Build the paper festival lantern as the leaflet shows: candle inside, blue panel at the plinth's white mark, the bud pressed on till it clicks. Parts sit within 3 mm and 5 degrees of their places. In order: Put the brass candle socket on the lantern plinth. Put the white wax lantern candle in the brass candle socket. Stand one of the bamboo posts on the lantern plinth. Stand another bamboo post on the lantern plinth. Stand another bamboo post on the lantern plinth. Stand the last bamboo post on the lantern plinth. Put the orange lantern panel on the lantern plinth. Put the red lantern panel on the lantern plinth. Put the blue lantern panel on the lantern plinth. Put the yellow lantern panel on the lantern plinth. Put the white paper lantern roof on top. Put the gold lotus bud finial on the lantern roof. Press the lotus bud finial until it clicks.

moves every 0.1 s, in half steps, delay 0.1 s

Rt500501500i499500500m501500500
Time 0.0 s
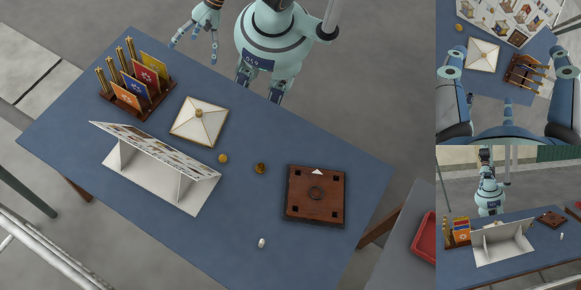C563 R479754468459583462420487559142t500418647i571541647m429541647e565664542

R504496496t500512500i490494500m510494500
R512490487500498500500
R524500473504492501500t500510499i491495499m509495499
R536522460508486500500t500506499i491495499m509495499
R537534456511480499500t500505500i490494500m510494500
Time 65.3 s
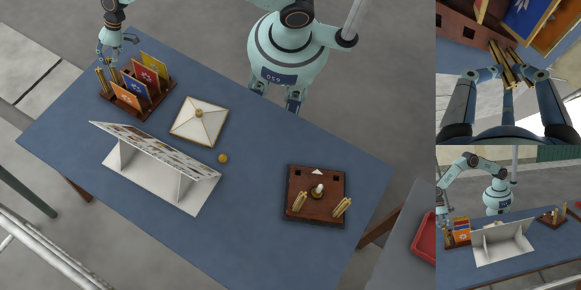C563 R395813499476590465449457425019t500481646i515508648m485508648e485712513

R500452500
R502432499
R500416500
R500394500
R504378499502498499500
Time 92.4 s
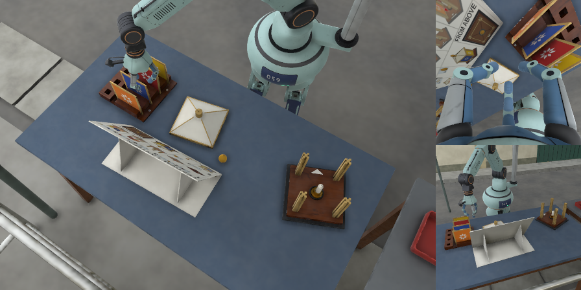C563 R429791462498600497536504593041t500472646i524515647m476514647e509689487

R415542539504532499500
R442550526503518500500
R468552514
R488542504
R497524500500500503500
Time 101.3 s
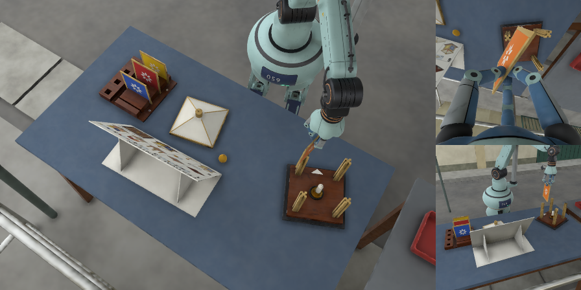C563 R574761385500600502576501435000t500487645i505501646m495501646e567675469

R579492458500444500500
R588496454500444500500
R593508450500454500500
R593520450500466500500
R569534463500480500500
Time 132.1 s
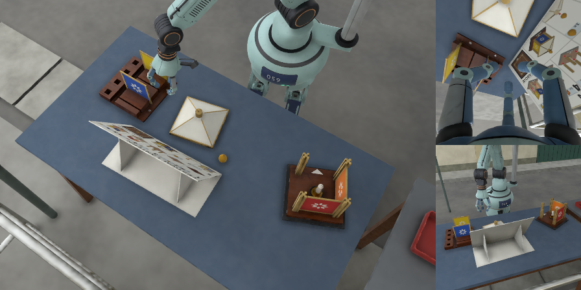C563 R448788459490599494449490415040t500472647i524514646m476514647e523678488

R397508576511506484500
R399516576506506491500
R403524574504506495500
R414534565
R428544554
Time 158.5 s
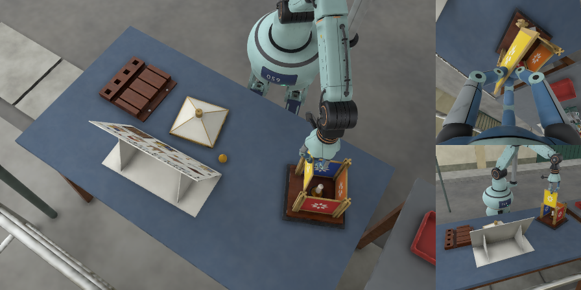C563 R571775376498600497599501484000t500491646i505505645m495504646e567681459

hold
R500512497503500500500
R499528496504500499500
R500546493504502499500
R498560494504502499500
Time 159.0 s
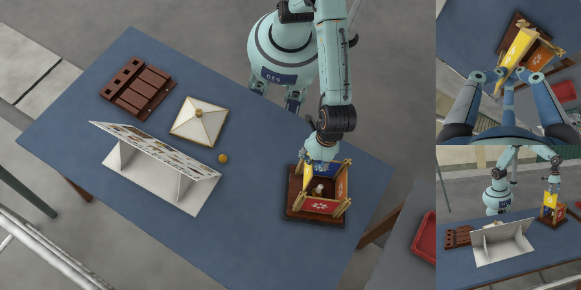C563 R571779375498600499599502484000t500491646i505505645m495504646e567684456

R499566496
R499566498
R500568500
R500568500
R500562500
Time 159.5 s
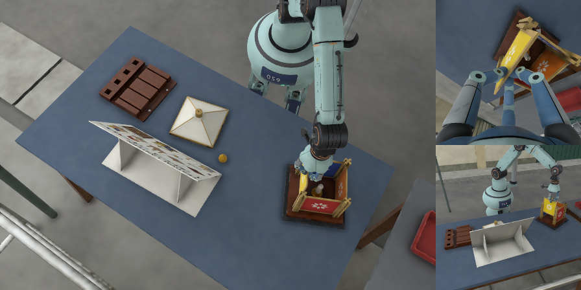C563 R571797374499600501599502483000t500491646i505505645m495504646e567691448

R500556500
R500544500
R500534500
R500522500
R500516500
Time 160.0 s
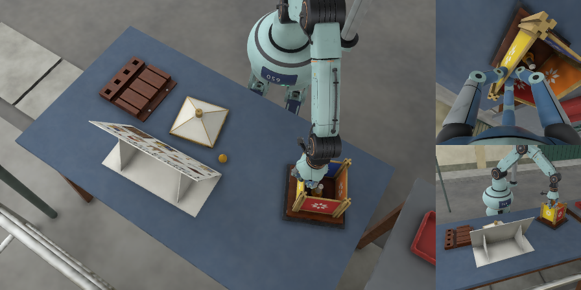C563 R571810374498600501599502483000t500491646i505505645m495504646e567696444

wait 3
Rt500520488i478486483m521486482
Rt500507497i492495495m508495495
Rt500499500i501500500m499500500
Rt500497500i503501500m498501500
Rt500496499i504502499m496502499
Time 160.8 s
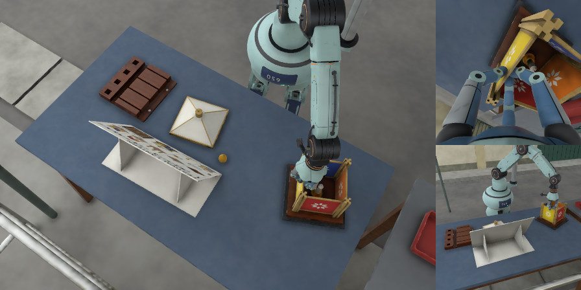C563 R571811374498600501599502483002t500489647i506505646m494505646e567696444

Rt500492499i507503500m492503500
Ri507503501
Rt500497500
Rm497501500
hold
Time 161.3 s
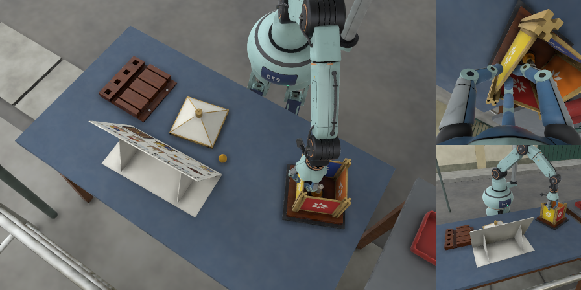C563 R571811374498600501599502483020t500481646i515509646m485509646e567696444

Ri501500500
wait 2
R500478500t500490500i510505500m491505500
R497456502
R483438518498504501500
R465430534496510501500
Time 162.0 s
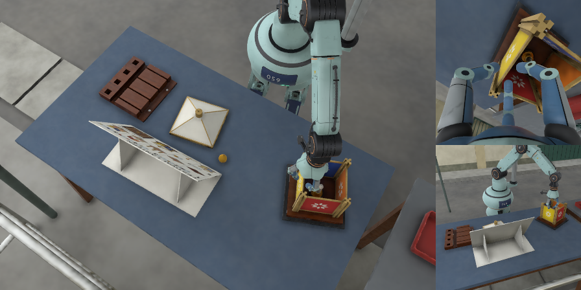C563 R569803376498600500598502482039t500472646i524513646m477513646e567691448

R443440558487522500500
R423460578477534500500
R417478585466542498500
R415488590462544499500
R415494590464546499500
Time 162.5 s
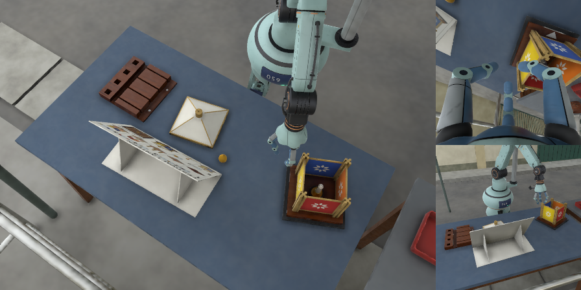C563 R549793395496597476588492453041t500472646i525514646m476514646e560673474

R415500589469546499500
R414504588479546498500
R412504586490546497500
R411506585500546493500
R409508586506546491500
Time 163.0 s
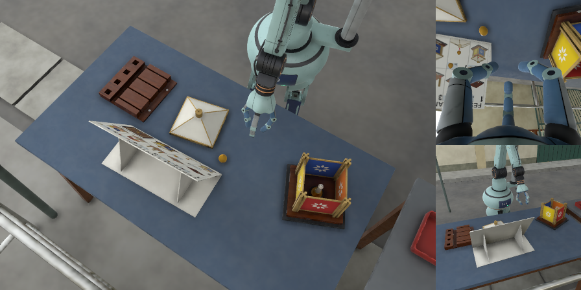C563 R525793418485592464559479422041t500471646i525514646m476514646e557667490

R410510583506546485500
R408512584506546481500
R410516583502542476500
R414520582498540474500
R413526581491540474500
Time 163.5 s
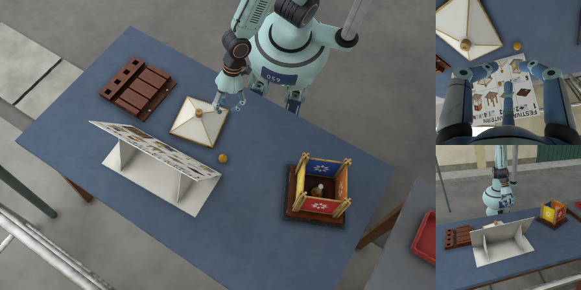C563 R503796439489595471522474406041t500471646i525514646m476514646e552667492

R415534579488538477500
R423544571490530483500
R439550556493520490500
R464554535496512495500
R484550515
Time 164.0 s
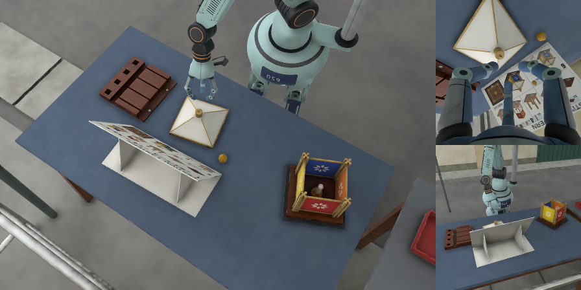C563 R483808458497593464490464407041t500471646i525514646m476514646e529675491

R494538505
R497522500
R500508500
hold
R500500500
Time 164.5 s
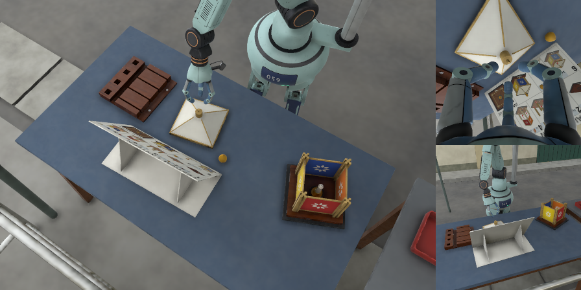C563 R482814459496593465490465407041t500471646i525514646m476514646e524678490

hold
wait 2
R499514496
R497532492
R495546486
R495552484
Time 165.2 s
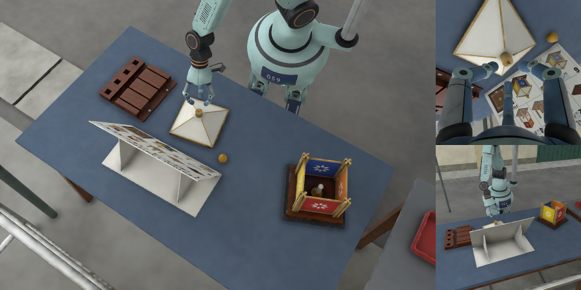C563 R482819458496594465490465407041t500471646i525514646m476514646e519682487

R496546485501502502500
R498538487
R498526491
R498514494498500501500
R499506496
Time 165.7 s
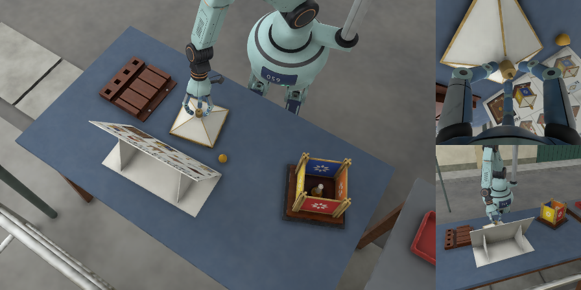C563 R481829454496594465489465407041t500471646i525514646m476514646e513688482

hold
hold
hold
Rt500509501i492496501m508496501
hold
Rt500507500i491495500m508495500
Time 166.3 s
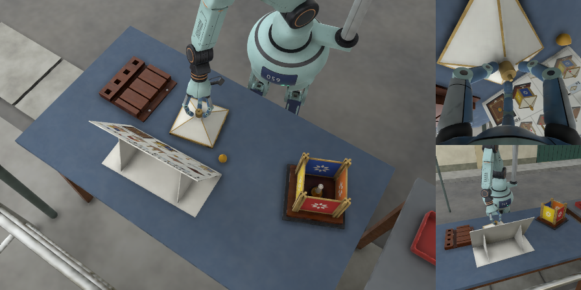C563 R481830454495594465489465407038t500474647i524513647m477513647e512688482

Rt500506499
Rt500507498i493496498m504497499
Rt500509497i490494496m507496498
Rt500510496i488492495m509495497
Rt500510495i486491493m511493495
Rt500510494m512492493
Ri486490492m513492493
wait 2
R501478502
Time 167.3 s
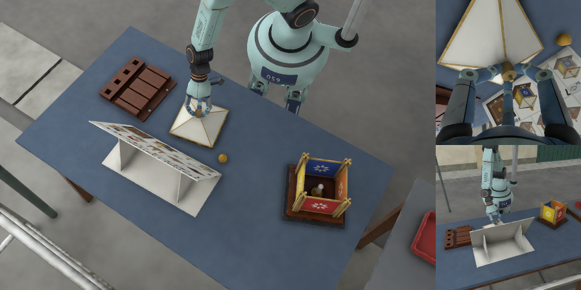C563 R481830454495594465489465407024t500480646i517509647m483509647e512688482

R501454502
R508426497
R516404491502498499500
R527392480502496499500
R541390469500494500500
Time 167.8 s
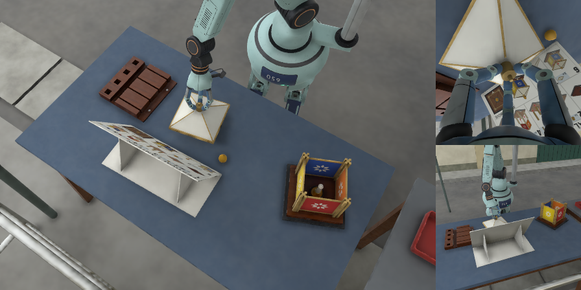C563 R482815453495594465490465407023t500480646i517509647m483509647e524678487

R559400458499494498500
R573410447500494497500
R583424437502494499500
R589438432499494498500
R594450429499494498500
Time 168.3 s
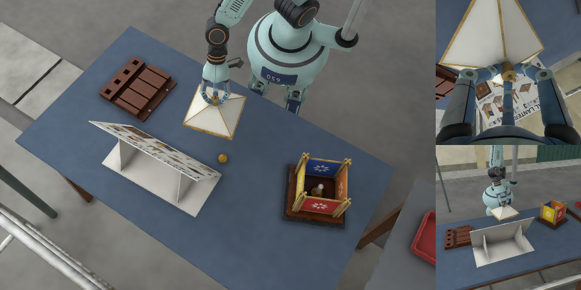C563 R501787439497594465495465406023t500480646i517509647m483509647e555665497

R597460426499494498500
R601468421499492498500
R603474420499492498500
R603478420499494498500
R604480422498494497500
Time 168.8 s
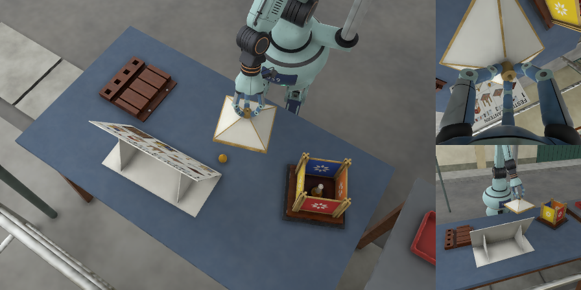C563 R528778419498594465500465406023t500480646i517509647m483509647e562664500

R602482423498492497500
R604482422499492498500
R604482419499494498500
R603484420499494498500
R605486420500494497500
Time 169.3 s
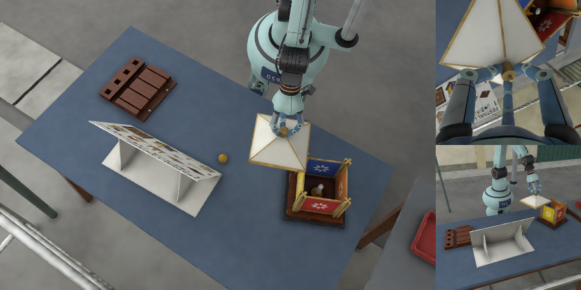C563 R556773398500594465505465407023t500480646i517509647m483509647e563666491

R604490422499494496500
R599496425498494497500
R589502435
R570512450
R549522463499498498500
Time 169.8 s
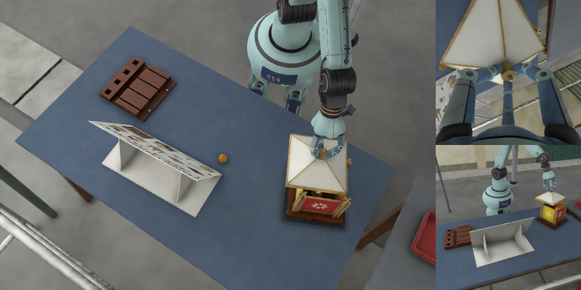C563 R582772379503594465508465407023t500480646i517509647m483509647e569672475

R527524480
R510520493
R500512500
hold
hold
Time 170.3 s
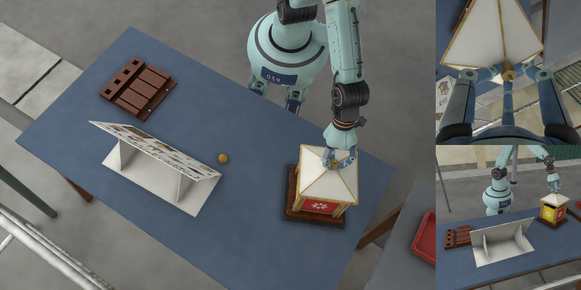C563 R587777375503593465509465407023t500480646i517509647m483509647e570674471

hold
hold
R501504502
R503510500501500502500
R504514502
R504518502503500500500
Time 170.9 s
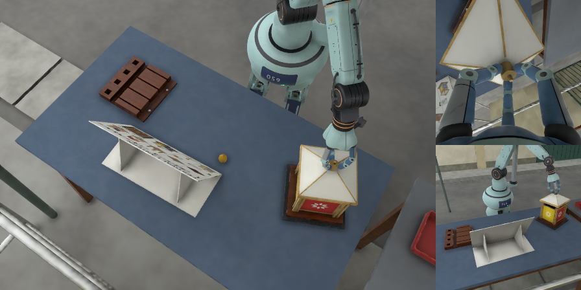C563 R587779375503594465509465407023t500480646i517509647m483509647e571674471

R504516502
R503512500
R501508502501502502500
R501504502
R500502500500500500500
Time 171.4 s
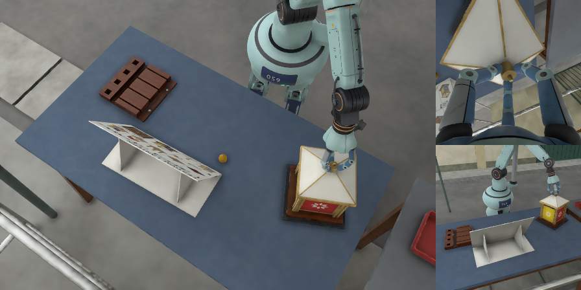C563 R588782376502594467508466406023t500480646i517509647m483509647e571675468

R500500500
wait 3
R500500500
R500502500
R500506500
R500508500
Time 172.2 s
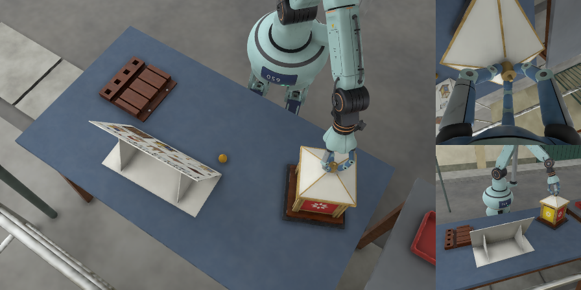C563 R588783375502594466509466406023t500480646i517509647m483509647e571676468

R500510500
R500510503
R500510503
R500510500
R500510500
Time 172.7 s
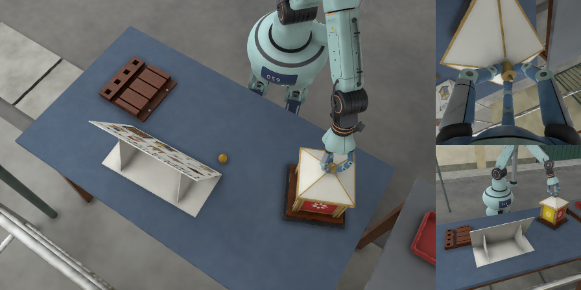C563 R588786376502594466509466406023t500480646i517509647m483509647e572676467

R500510500
R500510500
R500498500
hold
Rt500502501i496499499m503499499
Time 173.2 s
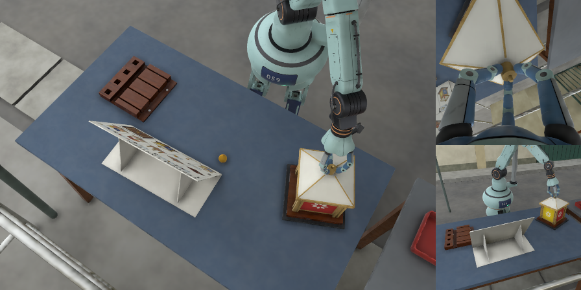C563 R588787376502594466509466406023t500480646i517509647m483509647e572677466

Ri494499498m505499498
Rt500504501i492498497m507498497
Rt500506500i490497496m510497496
R500502500i491497496m509497496
Rt500501499i497498499m503498499
Rt500498499i501499500m499499500
Rt500495499i503500500m497500500
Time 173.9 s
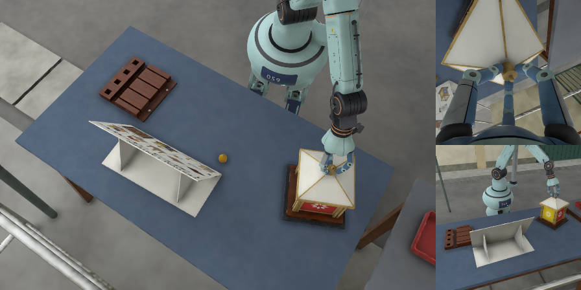C563 R588787376502594467509466406025t500480648i518511648m482511648e572677466

Rt500494500i504502500m496502500
Rt500490499i508505499m492504499
Rt500494499i506503499m495503499
Rt500498499i503502499
R500496500
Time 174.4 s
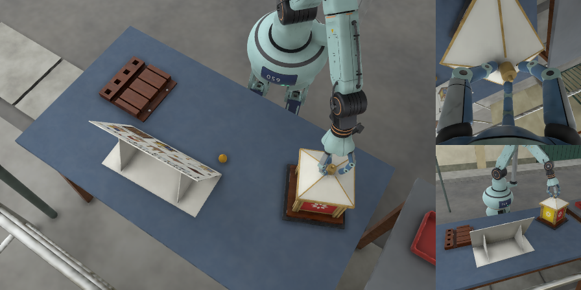C563 R588787376502594466509466406042t500470647i525514647m475514647e572677466

R500476500
R498454501
R483444508
R463450518
R431480535500498500500
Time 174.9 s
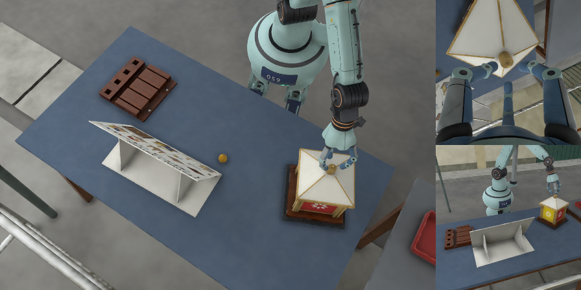C563 R585778377502594466509466406042t500471647i525515647m475514647e570674471

R402512549498494501500
R388530554494494505500
R387536556490496510500
R391540558489496516500
R392544556490496517500
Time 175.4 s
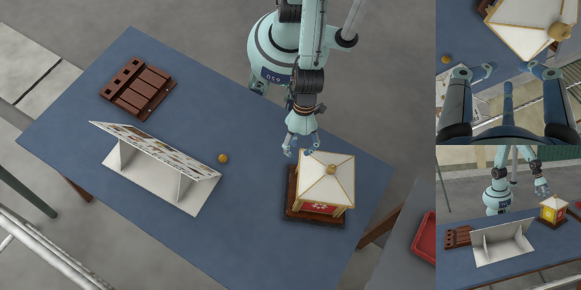C563 R555783391498592460515461409042t500471647i525515647m475514647e562669483

R393546554496496518500
R396546551502498516500
R410542543507498510500
R424540535510496503500
R427542533513494498500
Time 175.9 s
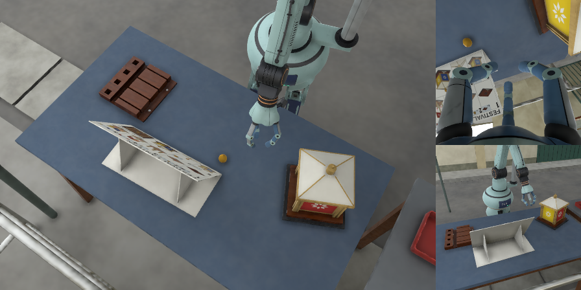C563 R531794403491591460522463410042t500471647i525515647m475514647e557669482

R422550536517494492500
R415564539519492486500
R413578541518492481500
R425586534512492486500
R442590526507494492500
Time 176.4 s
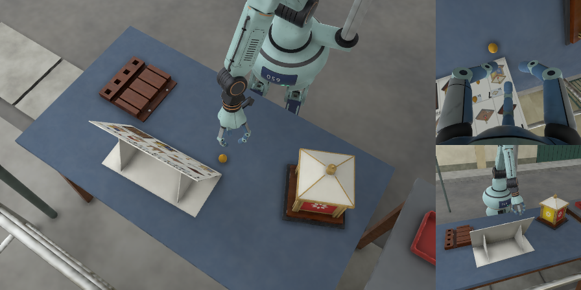C563 R509811414504597474525474407042t500471647i525515647m475514647e541678471

R466580515
R486568508
R495546504501500502500
R498528501
R500514500
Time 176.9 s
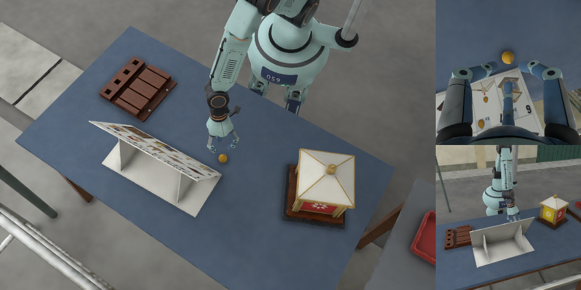C563 R502830417507597477526476407042t500471647i525515647m475514647e527692461

hold
hold
hold
hold
R502514496
R503530490
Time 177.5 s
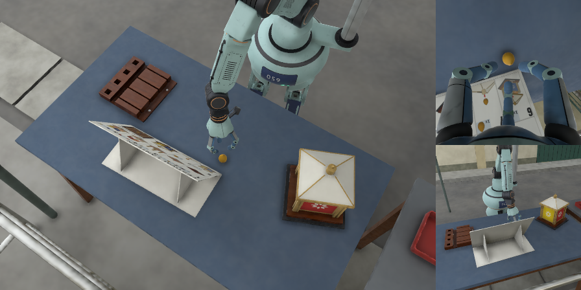C563 R503831417507597477526476406042t500471647i525515647m475514647e527693460

R503546488
R504552485
R503548488
R502538489
R501526492
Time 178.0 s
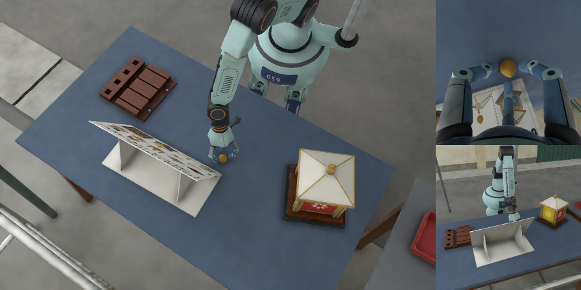C563 R503843414507597477526476406042t500471647i525515647m475514647e524701454

R502516496
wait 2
R500500500
hold
Rt500508500i495497501m505497501
Ri496497501m505498501
